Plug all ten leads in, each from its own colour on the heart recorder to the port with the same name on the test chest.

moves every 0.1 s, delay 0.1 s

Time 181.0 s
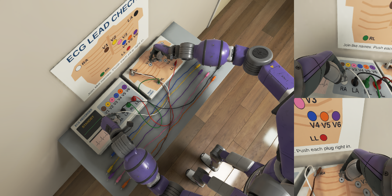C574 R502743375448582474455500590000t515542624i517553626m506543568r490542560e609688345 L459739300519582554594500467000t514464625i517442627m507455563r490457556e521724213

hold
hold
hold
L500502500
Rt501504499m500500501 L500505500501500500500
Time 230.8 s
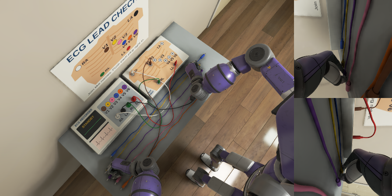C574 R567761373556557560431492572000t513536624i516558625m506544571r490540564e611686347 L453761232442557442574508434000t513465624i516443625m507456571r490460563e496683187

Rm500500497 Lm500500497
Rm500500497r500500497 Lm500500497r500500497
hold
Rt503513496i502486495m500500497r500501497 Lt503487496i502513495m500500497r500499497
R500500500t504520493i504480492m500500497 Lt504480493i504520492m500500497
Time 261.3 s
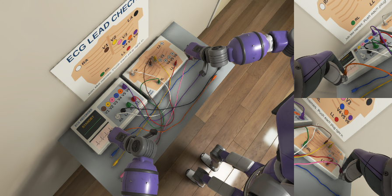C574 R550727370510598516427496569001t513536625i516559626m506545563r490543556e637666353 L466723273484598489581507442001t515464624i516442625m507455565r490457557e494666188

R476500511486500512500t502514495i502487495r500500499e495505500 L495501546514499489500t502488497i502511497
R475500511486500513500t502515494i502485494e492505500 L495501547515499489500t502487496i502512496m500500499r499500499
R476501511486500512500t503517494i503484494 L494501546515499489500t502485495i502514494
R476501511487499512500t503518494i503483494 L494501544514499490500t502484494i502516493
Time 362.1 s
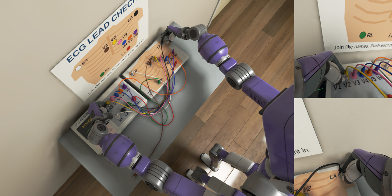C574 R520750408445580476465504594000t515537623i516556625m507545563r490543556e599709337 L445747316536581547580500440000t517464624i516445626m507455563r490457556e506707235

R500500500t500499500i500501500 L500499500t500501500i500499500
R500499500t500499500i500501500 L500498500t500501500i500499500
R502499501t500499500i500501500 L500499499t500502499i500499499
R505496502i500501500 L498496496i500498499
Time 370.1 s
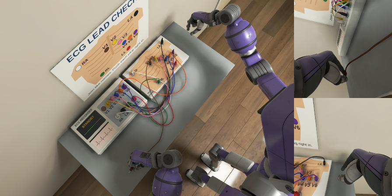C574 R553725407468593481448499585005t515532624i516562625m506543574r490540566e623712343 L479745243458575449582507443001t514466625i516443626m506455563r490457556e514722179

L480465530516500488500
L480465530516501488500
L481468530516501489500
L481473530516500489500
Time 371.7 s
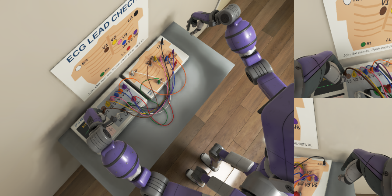C574 R553725407468593481448499585005t515532624i516562625m506543574r490540566e623712343 L445725302525590537583500445000t512465624i516444626m506455563r490456555e504712223

L490504514507499496500
hold
Lt504484494i503515494
Lt503489497i502510497
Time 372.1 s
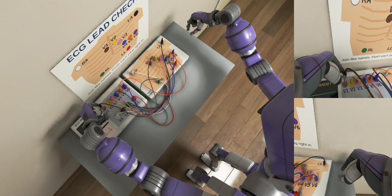C574 R553725407468593481448499585005t515532624i516562625m506543574r490540566e623712343 L442726307530584545583500445000t512465624i516444626m506455563r490456555e504708229

L499501500t503491497i501508497
hold
L500500500i501509497m500500501r500501501
hold
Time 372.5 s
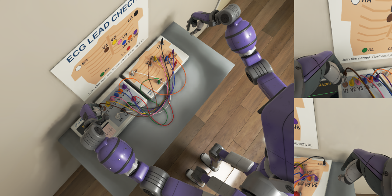C574 R553725407468593481448499585005t515532624i516562625m506543574r490540566e623712343 L442726307529584545584500445001t513465624i516443626m506455562r490456555e504708229

L500501500
L499505501501500499500
L499509502
L499514503501500499500
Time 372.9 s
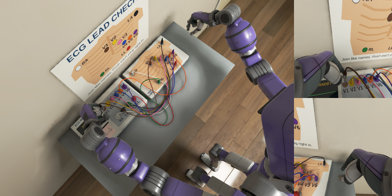C574 R553725407468593481448499585005t515532624i516562625m506543574r490540566e623712343 L441727308530584546584500445001t513465624i516443626m506455563r490457556e504708229

L498518503501500499500
L498521503502500499500
L498519504502500499500
L498515503
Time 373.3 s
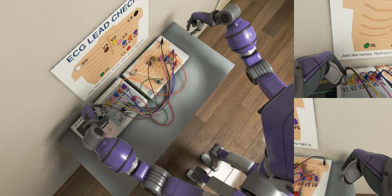C574 R553725407468593481448499585005t515532624i516562625m506543574r490540566e623712343 L441735309531582547583500445001t513465624i516443626m506455563r490457556e505709230

L498509502t502490497i502510496
L499505501i502509497
Li501509497
L500500500
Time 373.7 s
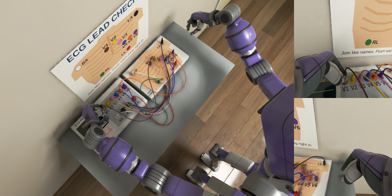C574 R553725407468593481448499585005t515532624i516562625m506543574r490540566e623712343 L440739310532582548583500445001t513465624i517443626m506455563r490457556e505709231

hold
hold
hold
L500500500501500499500
L500502500
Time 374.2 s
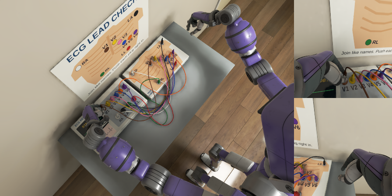C574 R553725407468593481448499585005t515532624i516562625m506543574r490540566e623712343 L440739310532582548584500445001t513465624i516443626m506455563r490457556e505709231

L500504501501500499500
L500506501
L499505501501500499500
L499503500
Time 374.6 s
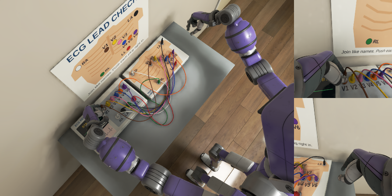C574 R553725407468593481448499585005t515532624i516562625m506543574r490540566e623712343 L440741310533581549584499445001t513465624i516443626m506455563r490457556e505709231

L500501500
hold
hold
L500500500499500500500
L500501500
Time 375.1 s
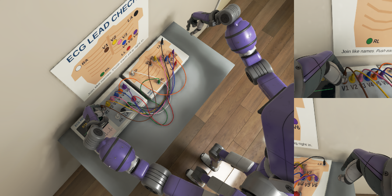C574 R553725407468593481448499585005t515532624i516562625m506543574r490540566e623712343 L440741310533580549584499445001t513465624i516443626m506455563r490457556e505709231

L500503501499500500500
L500505501499500500500
L500505500
L501506499t501490498i502510497m500500499r500499499
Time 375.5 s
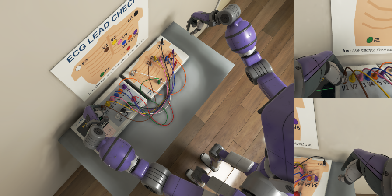C574 R553725407468593481448499585005t515532624i516562625m506543574r490540566e623712343 L440742310533581548584498445001t513465624i516443626m506455563r490457556e505708232

L501506499
L500506499499500500500t501488497i502512496
Lt501486495i502514495
Lt501484494i502515494
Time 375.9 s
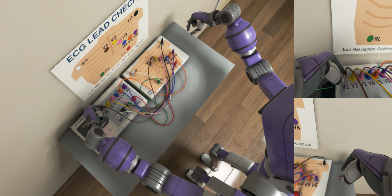C574 R553725407468593481448499585005t515532624i516562625m506543574r490540566e623712343 L440744310533581548584499445001t514465625i517444626m506455563r490456555e506709232

Lt502482494i503517493
Lt502481493i503519492
Lt503476491i503523490
L501503500t504471487i504528486
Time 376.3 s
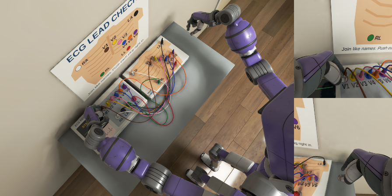C574 R553725407468593481448499585005t515532624i516562625m506543574r490540566e623712343 L440744310533581548584498445000t513465624i518444626m506455563r490456555e506709232

L501504500t505470487i504529485
L500505500
hold
hold
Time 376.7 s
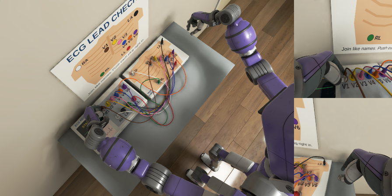C574 R553725407468593481448499585005t515532624i516562625m506543574r490540566e623712343 L440744310533581548584498445000t513464624i517444626m506455562r490456555e506709232

L501506500
L501508499
L501510499
L501512499
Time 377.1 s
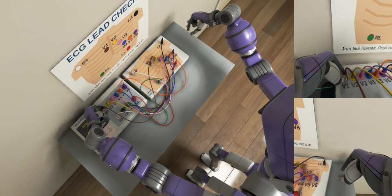C574 R553725407468593481448499585005t515532624i516562625m506543574r490540566e623712343 L440745310533581548584499445000t513464624i517444626m506455562r490456555e506709232

L501514499
L501515499
L502515499
hold
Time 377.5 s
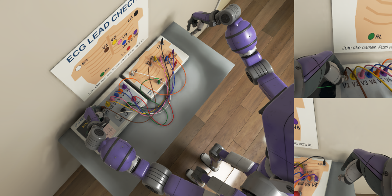C574 R553725407468593481448499585005t515532624i516562625m506543574r490540566e623712343 L440746310533581549584499445000t514464624i517444626m506455562r490456555e506709232

hold
L501505500t503477491i503523490
L500499500t501492498i501508498
L500498500t500501500i500499500
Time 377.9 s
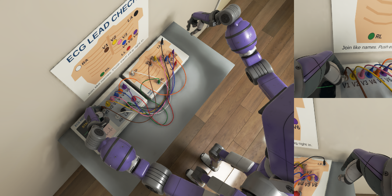C574 R553725407468593481448499585005t515532624i516562625m506543574r490540566e623712343 L440746310533581548584498445000t514464624i517444626m506455562r490456555e506709232

L499498499
L497496496t501501499i500499499
L495492492t501502499i500499499
L494487488t500504500i499496500
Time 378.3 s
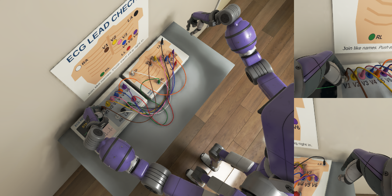C574 R553725407468593481448499585005t515532624i516562625m506543574r490540566e623712343 L439744309533582548584498445002t514466624i517442626m506455562r490456555e505709232

L494483484499500501500t500502500i499496500m500500502r500502504
L497475478497501502500t501501501i499497500m500501507r500503506
L502470474495502503500i499499500m500501505r500502507
L507467467493502505500m500503505r500501506
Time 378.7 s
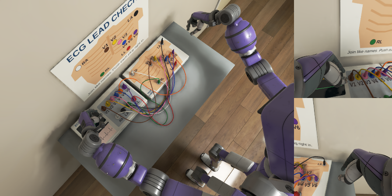C574 R553725407468593481448499585005t515532624i516562625m506543574r490540566e623712343 L437735301531584545583498445006t514469624i516438625m506456567r490459560e504709227

L511470463492502506500m500500505r500501504e496507467
L512475461492503506500m500500505r500501503
L511481463492503506500
L508488474494502504500m500500502r500500501
